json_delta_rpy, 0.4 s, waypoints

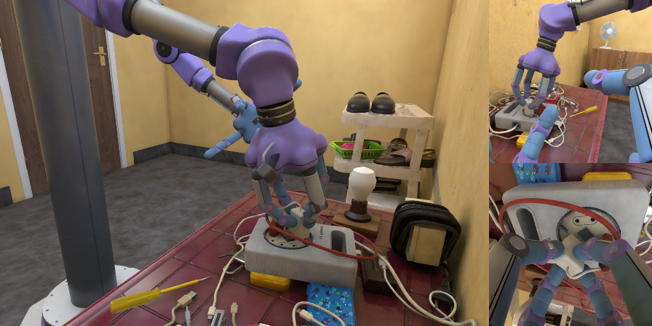R 729 -112 646, 20 20 -96, -75 66 -2, 29, tips 0 -25 178, 18 0 178, 0 24 178, -20 0 178. L 548 94 775, 24 -95 19, -66 -2 75, 56, tips 0 38 179, 146 0 158, 0 -38 179, -146 0 158. Camera 831 -609 893, -37 88 -29, 92 39 1

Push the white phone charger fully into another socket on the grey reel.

{"right": {"position": {"x": -11.3, "y": -1.1, "z": -21.6}, "rotation": {"roll": 0.1, "pitch": 0.4, "yaw": 0.0}, "grip": 0.07, "thumb": {"thumb_x": 0.0, "thumb_y": 20.0, "thumb_z": -11.0}, "index": {"index_x": -29.0, "index_y": 0.1, "index_z": -19.2}, "middle": {"middle_x": -0.3, "middle_y": -30.5, "middle_z": -17.8}, "ring": {"ring_x": 28.7, "ring_y": 0.5, "ring_z": -18.5}}, "left": {"position": {"x": 0.5, "y": -0.1, "z": -0.3}, "rotation": {"roll": -0.2, "pitch": -0.4, "yaw": 0.0}, "thumb": {"thumb_x": 0.0, "thumb_y": 0.5, "thumb_z": -0.4}, "index": {"index_x": -0.8, "index_y": 0.0, "index_z": 0.3}, "middle": {"middle_x": 0.0, "middle_y": -0.7, "middle_z": -0.4}, "ring": {"ring_x": 0.6, "ring_y": 0.0, "ring_z": 0.3}}}
